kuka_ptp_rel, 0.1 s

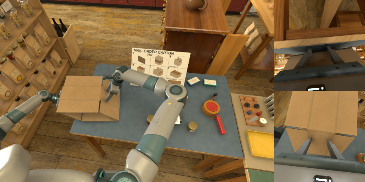R joints 90 36 -99 94 107 -58 -40, 645 -81 126, 0 48 -88, 100 1 0, 70. L joints 52 42 -67 78 127 -56 -84, 645 124 21, 1 -88 -47, 100 1 0, 70. Torso joints 749. Base. Camera 53 -287 1029, 57 0 -82, -2 -100 -2

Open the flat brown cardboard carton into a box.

R: PTP_REL {A1 -2.63, A2 1.78, A3 2.48, A4 -0.26, A5 2.73, A6 1.43, A7 -4.14}
